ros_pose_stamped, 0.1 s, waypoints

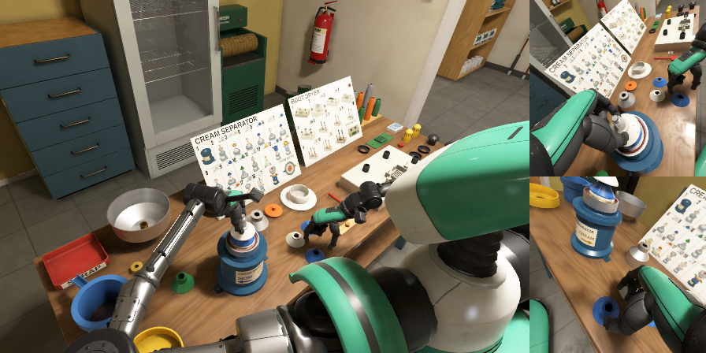R 434 -27 800, -20 17 -96, 64 76 0, 37, tips 16 11 124, 15 83 125, 6 43 74, -10 40 66, -22 39 59. L 455 218 954, -11 -24 -96, -90 43 0, 15, tips 15 -26 124, 16 -66 125, 6 -44 67, -10 -41 60, -21 -40 55. Camera -80 401 1586, 70 -31 -64, -36 -93 6
right_pose: {position: {x: 0.4342, y: -0.0271, z: 0.8002}, orientation: {x: -0.340, y: -0.931, z: -0.048, w: 0.125}}
right_gripper: {position: 0.0370}
right_thumb: {thumb_x: 0.0155, thumb_y: 0.0110, thumb_z: 0.1243}
right_index: {index_x: 0.0149, index_y: 0.0826, index_z: 0.1250}
right_middle: {middle_x: 0.0057, middle_y: 0.0434, middle_z: 0.0744}
right_ring: {ring_x: -0.0097, ring_y: 0.0399, ring_z: 0.0660}
right_little: {little_x: -0.0217, little_y: 0.0389, little_z: 0.0593}
left_pose: {position: {x: 0.4550, y: 0.2176, z: 0.9537}, orientation: {x: 0.530, y: -0.837, z: 0.072, w: 0.113}}
left_gripper: {position: 0.0149}
left_thumb: {thumb_x: 0.0150, thumb_y: -0.0255, thumb_z: 0.1245}
left_index: {index_x: 0.0157, index_y: -0.0664, index_z: 0.1250}
left_middle: {middle_x: 0.0064, middle_y: -0.0444, middle_z: 0.0672}
left_ring: {ring_x: -0.0100, ring_y: -0.0413, ring_z: 0.0602}
left_little: {little_x: -0.0211, little_y: -0.0401, little_z: 0.0545}

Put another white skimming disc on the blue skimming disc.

right_pose: {position: {x: 0.4345, y: -0.0271, z: 0.8002}, orientation: {x: -0.339, y: -0.931, z: -0.047, w: 0.123}}
right_gripper: {position: 0.0373}
right_thumb: {thumb_x: 0.0147, thumb_y: 0.0104, thumb_z: 0.1242}
right_index: {index_x: 0.0149, index_y: 0.0829, index_z: 0.1248}
right_middle: {middle_x: 0.0057, middle_y: 0.0434, middle_z: 0.0746}
right_ring: {ring_x: -0.0098, ring_y: 0.0398, ring_z: 0.0660}
right_little: {little_x: -0.0211, little_y: 0.0397, little_z: 0.0584}
left_pose: {position: {x: 0.4546, y: 0.2177, z: 0.9371}, orientation: {x: 0.533, y: -0.836, z: 0.071, w: 0.109}}
left_gripper: {position: 0.0005}
left_thumb: {thumb_x: 0.0150, thumb_y: -0.0298, thumb_z: 0.1234}
left_index: {index_x: 0.0161, index_y: -0.0622, index_z: 0.1243}
left_middle: {middle_x: 0.0063, middle_y: -0.0445, middle_z: 0.0664}
left_ring: {ring_x: -0.0096, ring_y: -0.0408, ring_z: 0.0591}
left_little: {little_x: -0.0208, little_y: -0.0402, little_z: 0.0543}
